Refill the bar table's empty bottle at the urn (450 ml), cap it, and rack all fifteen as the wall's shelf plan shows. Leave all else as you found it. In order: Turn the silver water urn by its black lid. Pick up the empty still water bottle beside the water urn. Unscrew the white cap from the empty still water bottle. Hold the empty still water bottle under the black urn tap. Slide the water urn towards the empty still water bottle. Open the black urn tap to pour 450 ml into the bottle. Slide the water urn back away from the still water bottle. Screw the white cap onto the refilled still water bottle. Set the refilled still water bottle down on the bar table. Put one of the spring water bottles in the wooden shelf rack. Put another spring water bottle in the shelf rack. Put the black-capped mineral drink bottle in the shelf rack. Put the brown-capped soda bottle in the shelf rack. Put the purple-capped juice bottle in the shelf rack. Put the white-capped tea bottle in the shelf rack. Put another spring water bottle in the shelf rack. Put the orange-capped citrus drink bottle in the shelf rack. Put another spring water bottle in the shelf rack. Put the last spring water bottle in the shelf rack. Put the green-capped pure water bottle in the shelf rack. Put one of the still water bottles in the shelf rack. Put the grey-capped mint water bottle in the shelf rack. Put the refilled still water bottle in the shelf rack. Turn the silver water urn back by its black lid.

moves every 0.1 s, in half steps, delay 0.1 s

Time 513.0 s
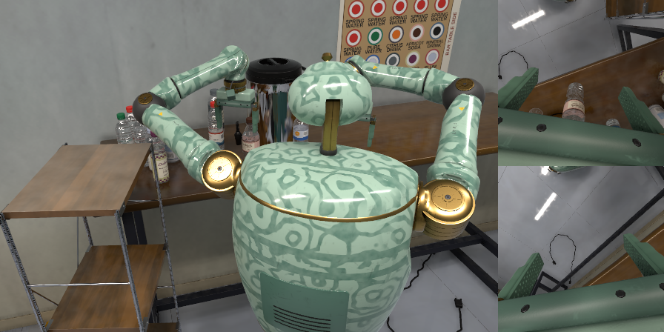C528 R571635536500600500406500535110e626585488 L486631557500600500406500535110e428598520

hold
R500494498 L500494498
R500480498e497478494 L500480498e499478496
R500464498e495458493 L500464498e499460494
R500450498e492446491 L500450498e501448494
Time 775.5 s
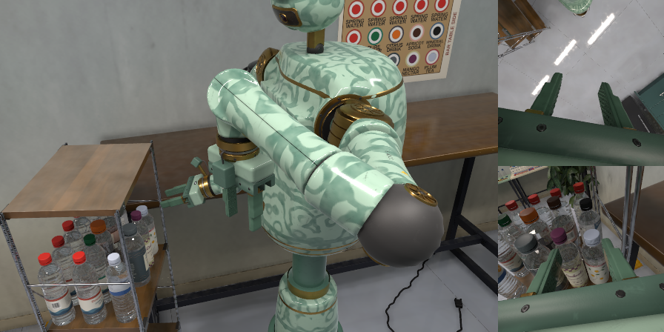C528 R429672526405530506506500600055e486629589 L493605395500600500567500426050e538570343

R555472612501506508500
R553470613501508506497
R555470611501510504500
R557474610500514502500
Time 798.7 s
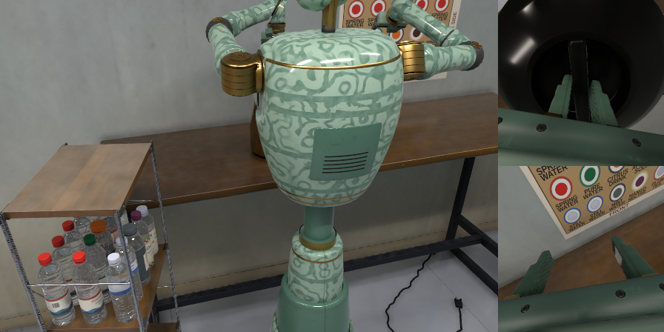C528 R635580686502549587600505495081e677586590 L523607655500600500428500569026e474563604

L504500497500598498500
L501500496500596498500
L500500498500596498500
L500500500500592498500
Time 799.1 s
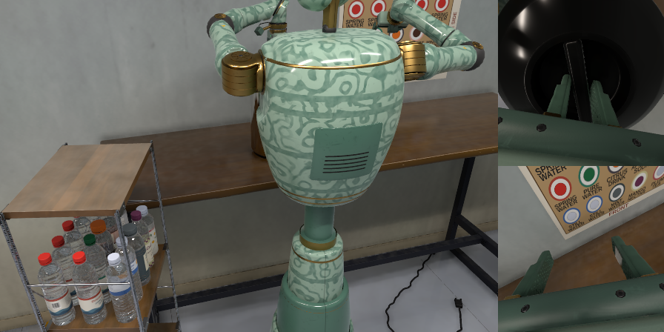C528 R636580686502549587600505495081e677586590 L524607655499600500487500599026e475560604

L502500500500590498500
L504500499500590498500
L506500497500590498500
L506500497500590498500
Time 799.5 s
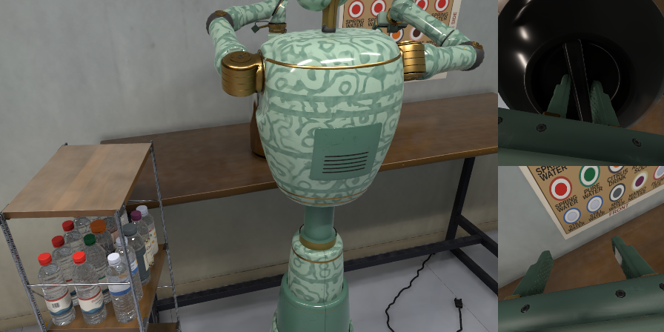C528 R636580686502549587600505495081e677586590 L524607655499600500547500588027e475558603

L503500495497592496500
L502500498497592496500
L499500496497590496500
L497500496497590496500
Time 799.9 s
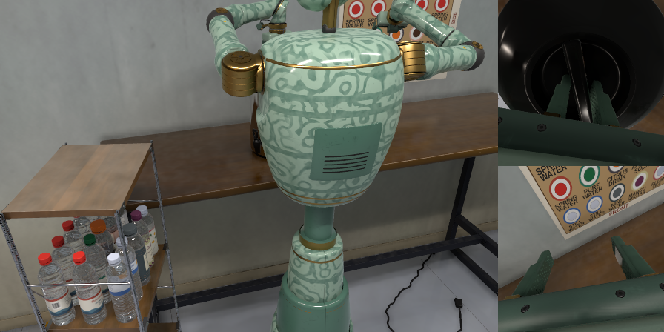C528 R636580686502549587600505495081e677586590 L523607655499600501590501544027e475556603

L489500494498590498500
L482500489498588498500
L480500489498568498500
L485500492496544499500
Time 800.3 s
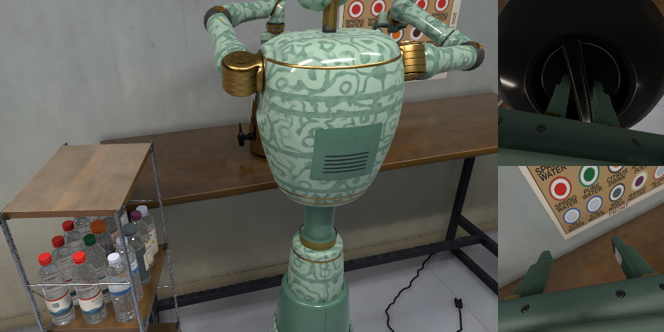C528 R636580686502549587600505495081e677586590 L521607654499600501599501485027e471554601

L491500497496528499500
L496500499496520499500
L498500498496514499500
L500500498496512499525
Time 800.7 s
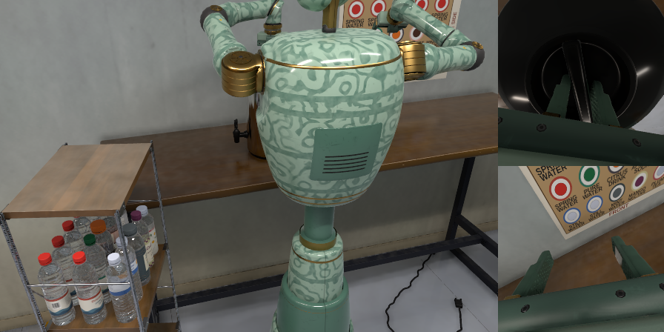C528 R636580686502549587600505495081e677586590 L519607654500600502596501473027e470554601

hold
hold
hold
L500498498
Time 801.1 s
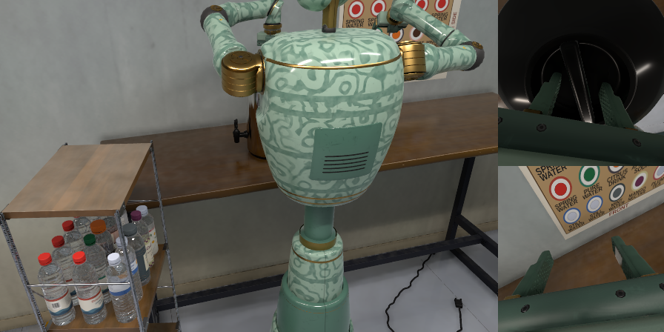C528 R636580686502549587600505495081e677586590 L519607654500600500595500468052e470554601

L500490498
L498476498
L498452498
L500430498
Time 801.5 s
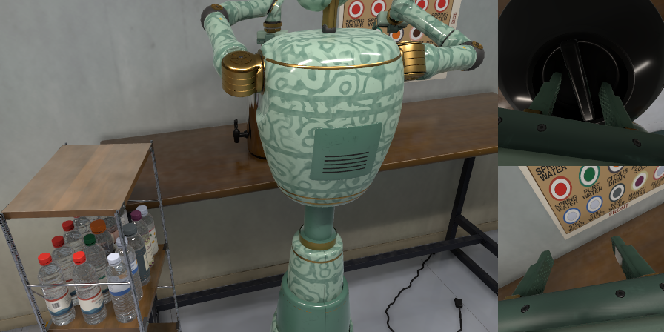C528 R636580686502549587600505495081e677586590 L519603654500600500595500468052e471551600

L502414498
L502408498
L500414500
L500430500
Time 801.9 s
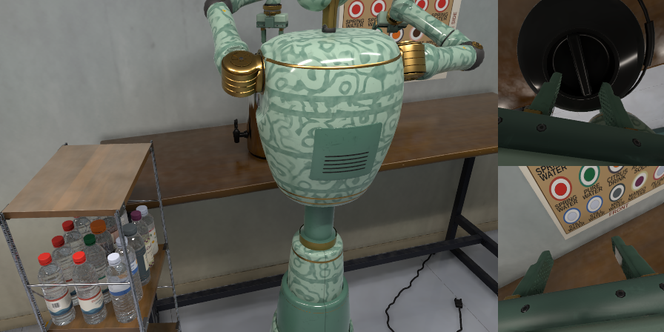C528 R636580686502549587600505495081e677586590 L519585653500600500595500468052e477541597

L500460500
L500486498
hold
hold
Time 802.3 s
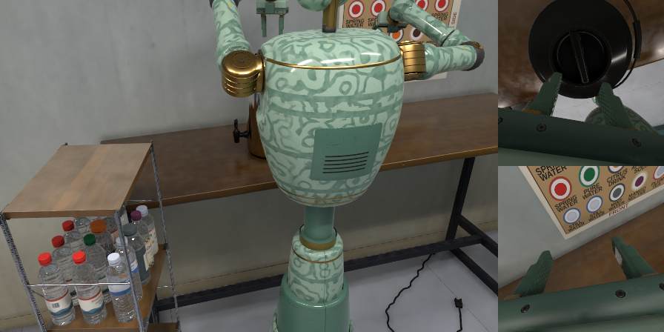C528 R636580686502549587600505495081e677586590 L519578653500600500595500468052e479539596

hold
B494500500
B484500500
B472500500
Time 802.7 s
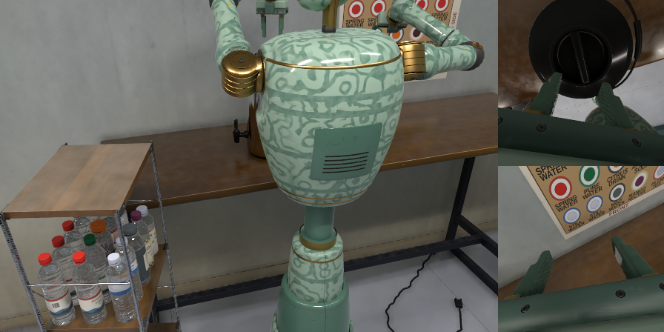C528 R636580686502549587600505495081e677586587 L519579653500600499595500468052e479539593

B461500500
B452500499
B444500499
B438500500
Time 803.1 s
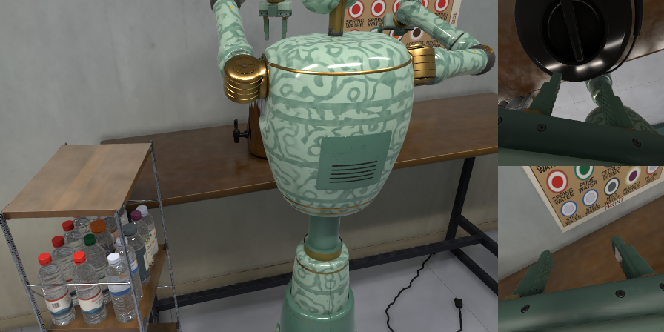C528 R639580667502549587600505495081e681586567 L523578634500600500595500468052e483539574

B434500500
L500498498 B433500500
B434500500
B437500500
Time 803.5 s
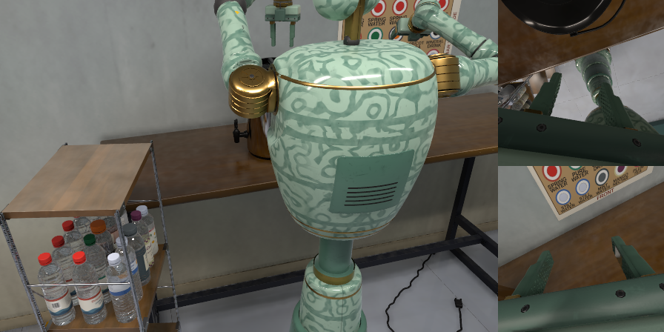C528 R643580639502549587600505495081e685586540 L527578607500600500595500468052e487539546

B442500500
B450500500
B460500500
B471500500
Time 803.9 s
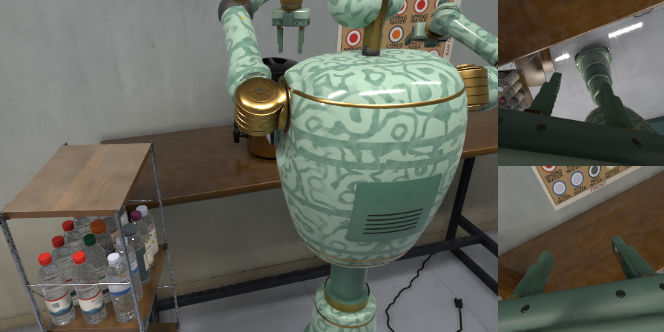C528 R647579618502549587600505495081e688586522 L530578585500600500595500468052e490539528

B482500500
hold
hold
hold
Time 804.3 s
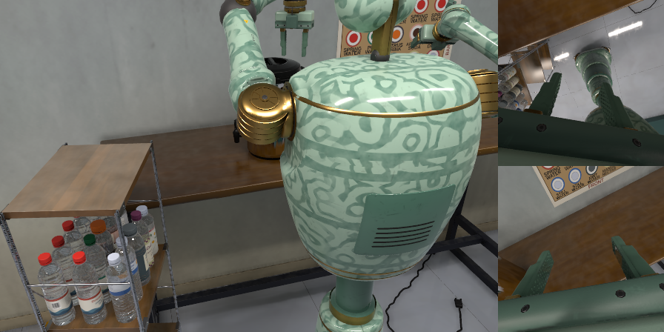C528 R648579609502549587600505495081e689586514 L532578577500600500595500468052e491539520

hold
hold
hold
hold
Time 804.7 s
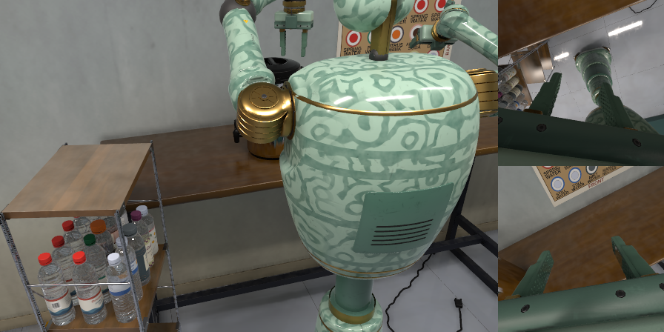C528 R648580610502549587600505495081e689586514 L532578578500600500595500468052e491539520

hold
hold
hold
hold
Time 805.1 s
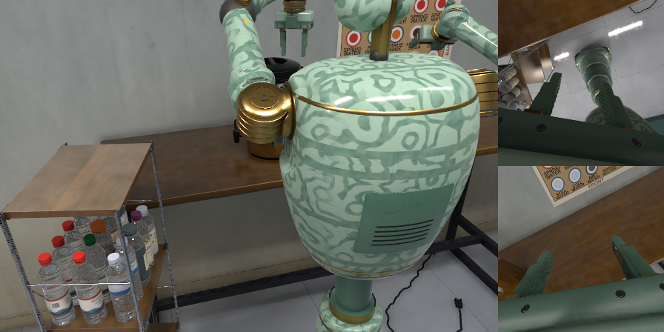C528 R648580611502549587600505495081e689586514 L532578578500600500595500468052e491539520

hold
hold
hold
hold
